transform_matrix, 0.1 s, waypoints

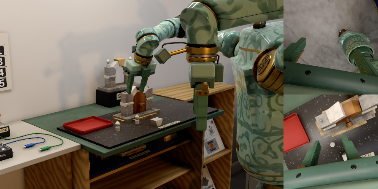R 522 -210 140, 23 -26 -94, -76 -64 -1, 50. L 320 440 229, 0 0 -100, 0 -100 0, 110. Base. Camera 378 1256 468, 8 -97 -23, -100 -8 0
right matrix: 0.601 -0.764 0.234 0.522 -0.720 -0.645 -0.257 -0.210 0.347 -0.014 -0.938 0.140; gripper: 0.050
left matrix: 1.000 0.000 -0.001 0.320 0.000 -1.000 -0.001 0.440 -0.001 0.001 -1.000 0.229; gripper: 0.110
base: 0.000 0.000 0.000

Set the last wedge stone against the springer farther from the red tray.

right matrix: 0.798 -0.550 0.247 0.509 -0.530 -0.835 -0.149 -0.203 0.288 -0.012 -0.957 0.129
left matrix: 1.000 0.000 0.000 0.320 0.000 -1.000 0.000 0.441 0.000 0.000 -1.000 0.229
